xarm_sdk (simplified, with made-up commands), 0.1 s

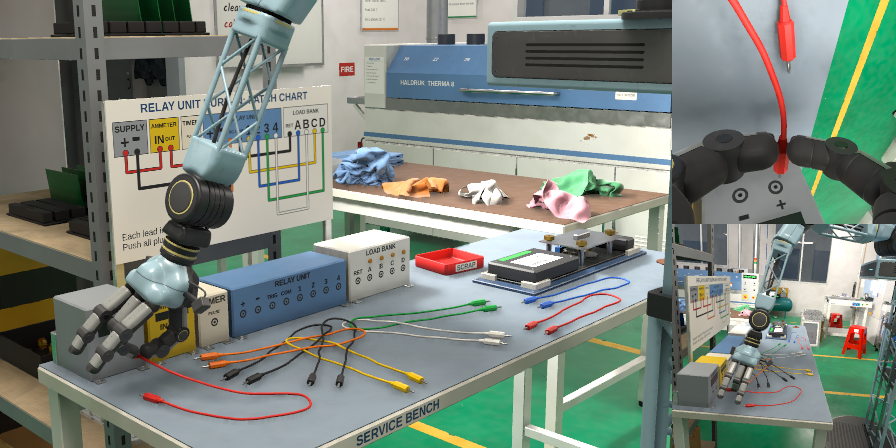R 669 516 60, 21 35 -91, -18 93 32, 5, tips 0 -16 158, 30 97 176, 0 12 160, -30 95 176. Base. Camera -629 1091 571, 78 -59 -21, -61 -79 -1
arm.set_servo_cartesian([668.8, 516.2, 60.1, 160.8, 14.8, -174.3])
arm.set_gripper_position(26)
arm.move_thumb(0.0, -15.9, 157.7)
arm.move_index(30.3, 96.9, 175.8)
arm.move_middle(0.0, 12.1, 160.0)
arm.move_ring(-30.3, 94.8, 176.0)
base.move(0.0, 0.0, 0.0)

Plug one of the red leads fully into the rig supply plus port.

arm.set_servo_cartesian([684.8, 522.7, 50.3, 159.0, 14.4, -176.8])
arm.set_gripper_position(0)
arm.move_thumb(0.0, -7.4, 152.2)
arm.move_index(30.3, 96.5, 176.0)
arm.move_middle(0.0, -0.9, 153.1)
arm.move_ring(-30.3, 94.9, 175.9)
base.move(0.2, 0.0, 0.0)
